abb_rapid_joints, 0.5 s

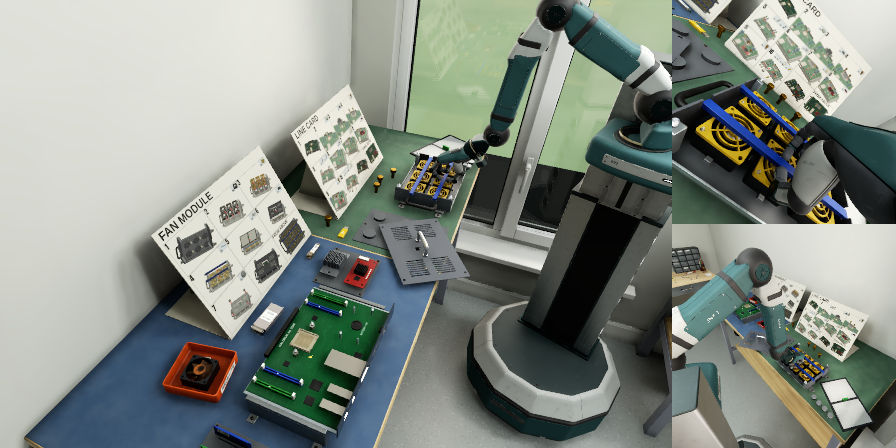R joints 74 52 122 -36 0, 213 -467 25, 3 -7 -100, 27 -96 8, 6, tips 17 32 106, 18 60 108, 7 45 63. Torso joints 805. Base. Camera 1377 136 832, -57 -54 -62, -69 73 0
MoveAbsJ [73.7,52.4,122.3,-36.3,0.5], vmax, fine, tool0;
g_MoveTo 5.5;
Set_thumb [17.1,31.8,105.9];
Set_index [18.0,59.9,108.1];
Set_middle [6.5,44.8,62.9];
Set_torso [804.5];
Set_base [0.0,0.0,0.0];

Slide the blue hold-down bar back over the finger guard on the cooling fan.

MoveAbsJ [73.6,51.2,123.0,-35.8,0.6], vmax, fine, tool0;
g_MoveTo 18.5;
Set_thumb [17.0,21.5,106.3];
Set_index [17.1,66.6,107.7];
Set_middle [6.5,43.3,73.2];
